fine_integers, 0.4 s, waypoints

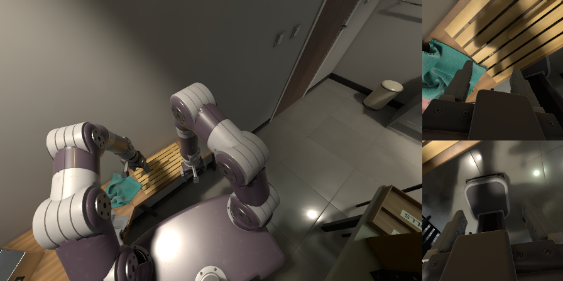R 336 -99 926, 0 0 -100, 0 -100 0, 94. L 489 144 914, 0 0 -100, -57 -82 0, 64. Base. Head -26 54. Camera 9 -31 1672, 52 -25 -81, -44 -90 0
33616,-9857,92629,31411,1,-28,9400,48905,14440,91428,-29956,9441,-12,6409,0,0,0,-4506,9485

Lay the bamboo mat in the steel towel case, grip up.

33612,-9857,92626,31413,1,-14,9400,50289,10979,90563,-28504,13200,-41,5661,0,0,0,-4503,9485
